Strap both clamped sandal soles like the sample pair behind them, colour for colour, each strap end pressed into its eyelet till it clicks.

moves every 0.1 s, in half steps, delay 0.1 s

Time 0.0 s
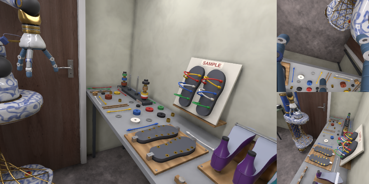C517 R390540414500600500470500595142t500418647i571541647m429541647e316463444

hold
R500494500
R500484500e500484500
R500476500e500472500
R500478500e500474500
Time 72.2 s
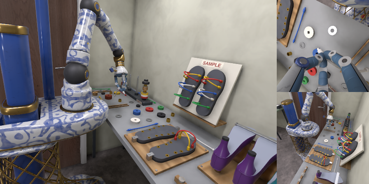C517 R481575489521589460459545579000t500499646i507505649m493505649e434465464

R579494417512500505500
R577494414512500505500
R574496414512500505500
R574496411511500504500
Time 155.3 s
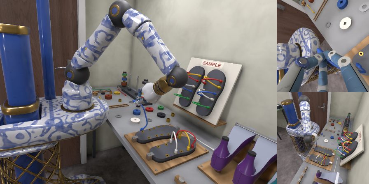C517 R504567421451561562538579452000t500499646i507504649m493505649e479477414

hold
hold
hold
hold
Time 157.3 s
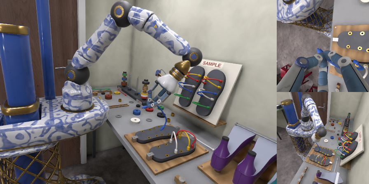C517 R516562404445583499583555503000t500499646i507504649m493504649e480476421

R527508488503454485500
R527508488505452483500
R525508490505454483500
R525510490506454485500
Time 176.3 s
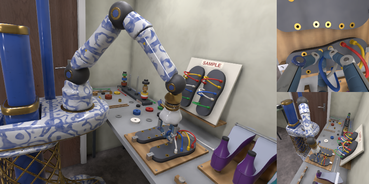C517 R539596400509597522599494488003t500491649i509504647m491504648e479479408

R499502498514504476500t500517491m518491488
R500506497507502486500t500514493i484492491m515493491
R503510497503500495500t500510495i489495495m510495495
R503512497
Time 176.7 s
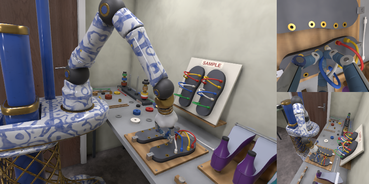C517 R539597399525592530596479484003t500491649i509504647m491504648e473478400

R502512499
R500512500i488494494m511495494
R498510501496500501500t500512494i487494493m512494493
R498506501486500501500i486493492m513494492
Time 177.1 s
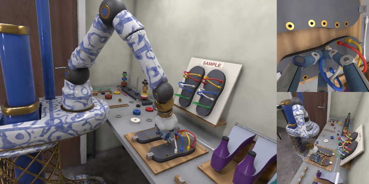C517 R539599399526592530596478484003t500491649i509504648m491504648e474480398

R501502502477500503500t500514493i485492492m514493492
R501500502474500503500i484492491m515493491
R501500502474500503500t500513493i485493492m514493492
R500500503474500503500t500514493i484492491m515493491
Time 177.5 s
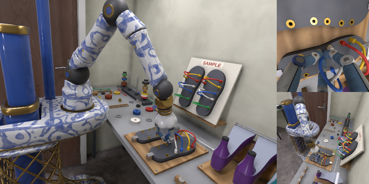C517 R539600399524595518597478487003t500491649i509504648m491504648e476478405

R501500502478500502500t500515492i483491490m516492490
Rt500516491i482491489m517492489
R500502497496500501500i481490489m518491489
Rt500515492i483491490m517492490
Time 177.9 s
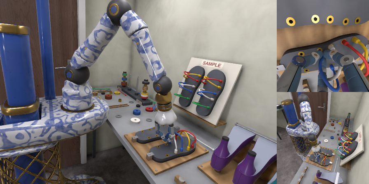C517 R539600399523597505597478491003t500491649i509504647m491504648e477476414

Rt500511494i487494493m512495493
Rt500510495i489495495m510495495
Ri490495495m510496495
R499504498t500506496i493497496m506498496
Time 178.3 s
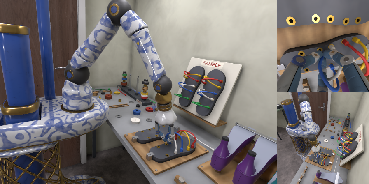C517 R539600399523597504597478491003t500491649i509504648m491504648e477476414

R499506498t500502497i497500498m502500498
R500508500t500500498i499501499m501501499
R500508500m501501499
R500510500
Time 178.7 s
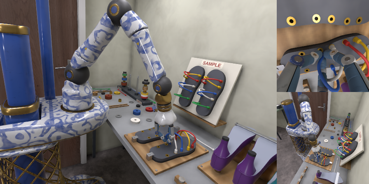C517 R539601399523597504597478491005t500490648i510505647m491504647e478476414

R502512499
R502514499t500502499i497500500m502502500
R504516499t500502498i496500499
R504518499t500503498i495500499
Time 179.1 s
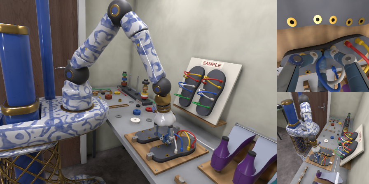C517 R539602399523597504597478491006t500489647i511505647m491504647e478477413

R504516499
Rt500505498i494501498
R503510500t500504498i493499497m504499498
Rt500507497i490497495m508496496
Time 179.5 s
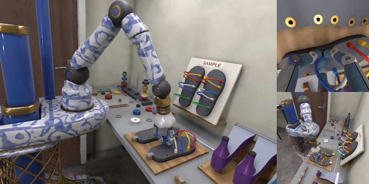C517 R539604399523597504597478491007t500488647i512504647m491505647e479478413

hold
Rt500506497
R504504502498500501500i491498496m507497496
R504494502496502501500t500501499i495500498m502499498
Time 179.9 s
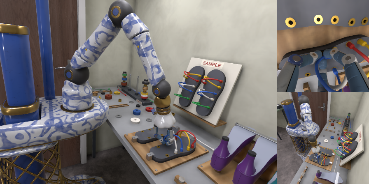C517 R539604399523597504597478490006t500489646i511503646m491505646e480478413

R504486502493502501500t500497500i500503500m497502500
R501482502493500501500t500495500i503505500m495503500
R498482501493500501500t500495500
hold
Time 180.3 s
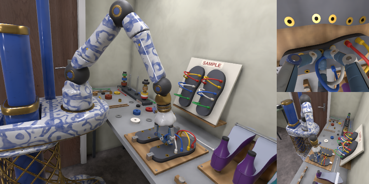C517 R539602399523597500597478491010t500487646i511505646m489506646e479476417

Rt500499500
hold
hold
hold
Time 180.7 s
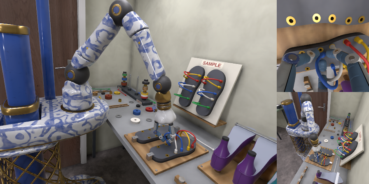C517 R539601399522597498597478491016t500483646i514508646m486508646e478475419

R500498500t500497500i503502500m497502500
R500494500
R500486500t500497500
R500478500
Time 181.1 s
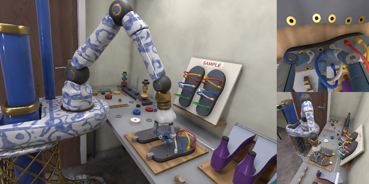C517 R539600399522597498597478491021t500481646i516509646m484509646e478475419

R502470499
R500468500
R500468500
R500470500
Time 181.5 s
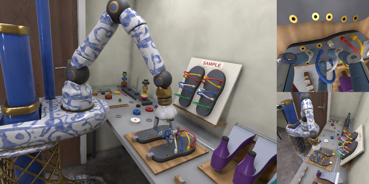C517 R539595399522597498597478491024t500480647i517510647m483509646e475473420

R500482500
R500492500
hold
hold
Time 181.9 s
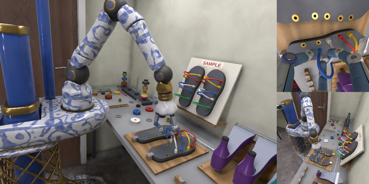C517 R539591399522597498597478491024t500480647i517510647m483509646e473471421

R500470500501508504500
R497442500505518509500
R493436501505530516500
R492456499506538521500
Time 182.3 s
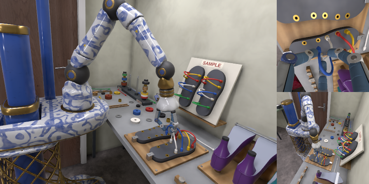C517 R539585399519598498597481485024t500480647i517510647m483509646e470469424

R494490499505534519500
R497516500503526513500
R499520498501514507500
hold
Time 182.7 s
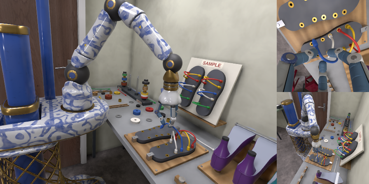C517 R537581399507600499592493462024t500480646i517510647m483509646e473471426

hold
hold
hold
R491496505502508499500
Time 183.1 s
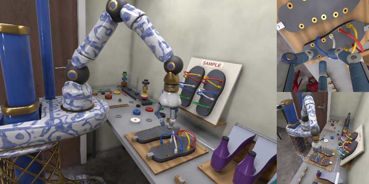C517 R537582399506600499592494460024t500480646i517510647m483509646e474471426

R481496508503514497500
R478520508503516497500
R481548505502516496500
R488558504500512497500
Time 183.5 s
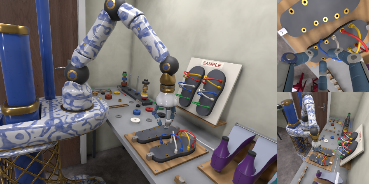C517 R533585400507600500588493452024t500480646i517510647m483510646e472470427

R493548504502506499500
R496528501
hold
hold
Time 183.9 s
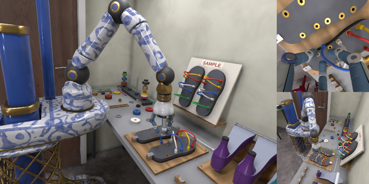C517 R532593401508600500585493448024t500480646i517510647m483510646e476473426

R500500500
R500502500
R501512502
R503526500
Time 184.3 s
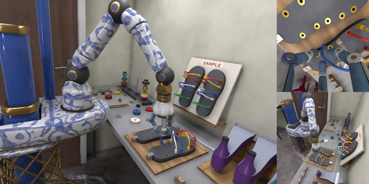C517 R532594401508600500585493448024t500480646i517510647m483510646e476473426

R503534500500502500500
R503536500
R503530500
R502526499499500498500
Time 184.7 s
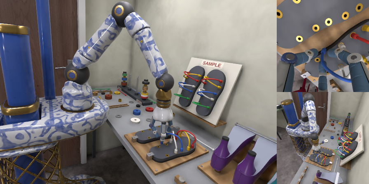C517 R533601401508600500585493448024t500480646i517510647m483510646e480476425

R502514499
hold
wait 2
Rt500505500i496497500m504498500
hold
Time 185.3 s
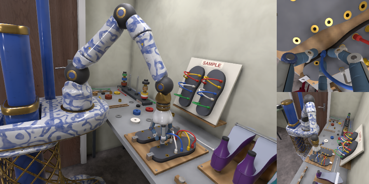C517 R533603401509600500585492448023t500480646i517510647m483509646e482477424

Rt500505500i496497500
Rt500505500i495498500m504498500
Rt500505500i495498500m504498500
Rt500505500i495498500m504498500
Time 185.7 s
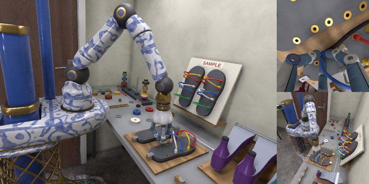C517 R533603401509600500585492448011t500487647i512507647m488507646e482477424

Rt500505500i495497500m504498500
Rt500505500i499499500m504498500
Rt500500499m504497500
Rt500507496i490494494m508495495
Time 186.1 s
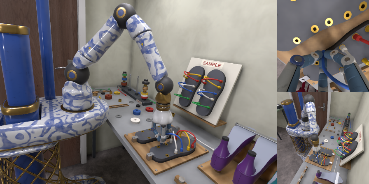C517 R533603401509600500585492448005t500490648i509506648m491506647e482477424

Rt500508496m508495495
Ri490494495
hold
hold
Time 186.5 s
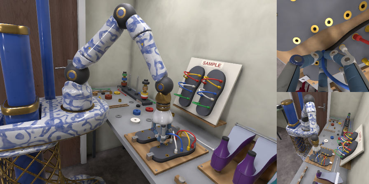C517 R533603401509600500585492448003t500491647i508506647m492505647e482477424

hold
hold
R500482500500502500500
R503454500500504503500
R510438497501514504500
